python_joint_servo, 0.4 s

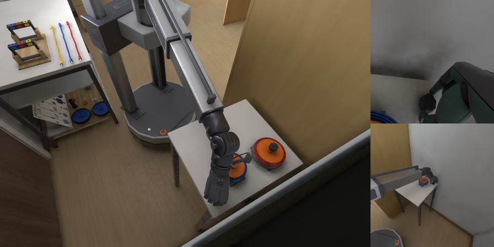R joints 29 80 279 -23 -49 39, 778 -444 804, -1 0 -100, 54 -84 0, 18, tips 15 21 122, 15 71 123, 6 36 86, -8 32 78, -18 32 70. Torso joints 635. Base. Camera 775 -644 1528, -33 43 -84, 77 64 2
arm.servo_j([0.498, 1.397, 0.279, -0.402, -0.857, 0.682])
arm.gripper.move(0.018)
arm.move_thumb(0.015, 0.021, 0.122)
arm.move_index(0.015, 0.071, 0.123)
arm.move_middle(0.006, 0.036, 0.086)
arm.move_ring(-0.008, 0.032, 0.078)
arm.move_little(-0.018, 0.032, 0.070)
torso.move(0.635)
base.move(0.000, 0.000, 0.000)

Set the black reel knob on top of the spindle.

arm.servo_j([0.497, 1.392, 0.280, -0.404, -0.851, 0.686])
arm.gripper.move(0.000)
arm.move_thumb(0.015, 0.029, 0.120)
arm.move_index(0.016, 0.060, 0.122)
arm.move_middle(0.006, 0.036, 0.085)
arm.move_ring(-0.008, 0.031, 0.076)
